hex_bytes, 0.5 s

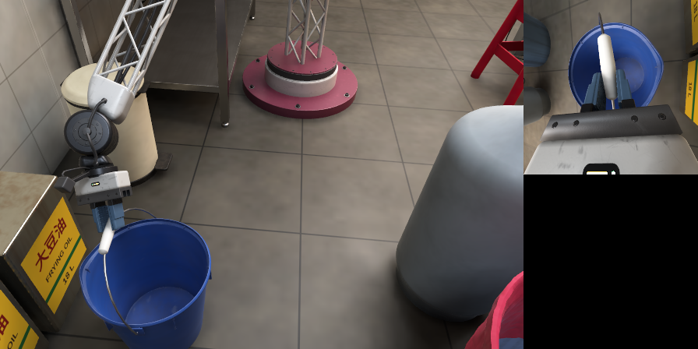R -291 649 522, 21 72 -66, -97 25 -3, 20. Camera 1028, 2 69 72, 100 -3 0

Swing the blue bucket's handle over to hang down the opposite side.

7738B6852825802863635
